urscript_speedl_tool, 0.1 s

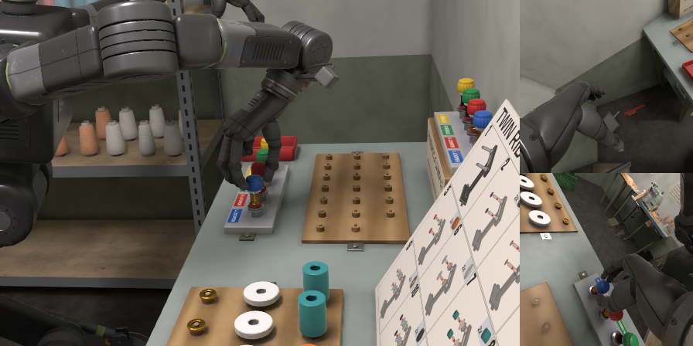R -40 425 996, -3 100 -1, -89 -3 -45, 32, tips 15 23 124, 24 70 126, 6 71 125, -10 41 64, -22 40 59. L -79 312 1563, 0 100 0, -99 0 -12, 96, tips 15 12 123, 21 -106 124, 4 -106 125, -13 -107 122, -28 -104 102. Base. Camera 508, -3 39 92, 100 7 0

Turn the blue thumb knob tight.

speedl(in_tool([-0.003, -0.004, 0.000, -0.02, 0.09, -2.09]), a=5) # right
rq_move(172) # right
set_thumb([0.000, 0.000, 0.000]) # right
set_index([0.000, 0.000, 0.000]) # right
set_middle([0.000, 0.000, 0.000]) # right
set_ring([0.000, 0.000, 0.000]) # right
set_little([0.000, 0.000, 0.000]) # right
speedl(in_tool([0.000, 0.000, 0.000, 0.00, 0.00, 0.00]), a=5) # left
rq_move(0) # left
set_thumb([0.000, 0.000, 0.000]) # left
set_index([0.000, 0.000, 0.000]) # left
set_middle([0.000, 0.000, 0.000]) # left
set_ring([0.000, 0.000, 0.000]) # left
set_little([0.000, 0.000, 0.000]) # left
set_base([0.000, 0.000, 0.00])
